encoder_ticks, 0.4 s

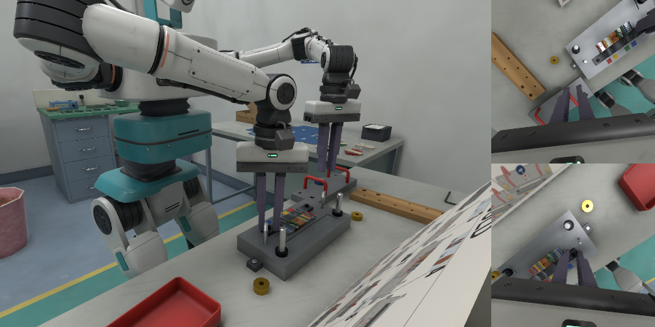R joints 99 27 -110 94 -83 73 -58, 474 -113 57, 0 0 -100, -84 -55 0, 18. L joints 107 26 -111 87 106 -78 17, 507 125 119, 0 0 -100, -64 -77 0, 18. Torso joints 315. Base. Camera 699 -528 344, -53 78 -32, 82 57 1
3178,2355,791,3121,1106,2882,1384,18,3263,2342,784,3034,3253,1163,2239,18,315,0,0,2048

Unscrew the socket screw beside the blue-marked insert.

3193,2351,769,3120,1123,2865,1961,18,3263,2341,784,3034,3253,1164,2240,18,315,0,0,2048
